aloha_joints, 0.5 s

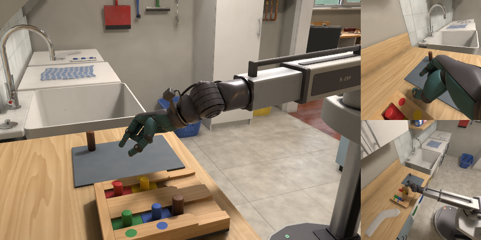R joints -14 88 142 -45 -47 118, 841 104 986, 68 27 -68, 38 -93 1, 19, tips 15 21 122, 15 74 123, 6 36 87, -8 31 78, -18 32 70. Torso joints 632. Base. Camera 874 807 1339, -21 -90 -38, -97 23 0
[-0.241, 1.535, 0.142, -0.788, -0.812, 2.054, 0.20, 0.015, 0.021, 0.122, 0.015, 0.074, 0.123, 0.006, 0.036, 0.087, -0.008, 0.031, 0.078, -0.018, 0.032, 0.070, 0.632, 0.000, 0.000, 0.000]

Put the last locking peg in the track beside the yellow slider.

[-0.065, 1.537, 0.184, -0.696, -0.732, 1.921, 0.20, 0.015, 0.021, 0.122, 0.015, 0.075, 0.123, 0.006, 0.036, 0.087, -0.009, 0.031, 0.077, -0.018, 0.032, 0.070, 0.632, 0.000, 0.000, 0.000]
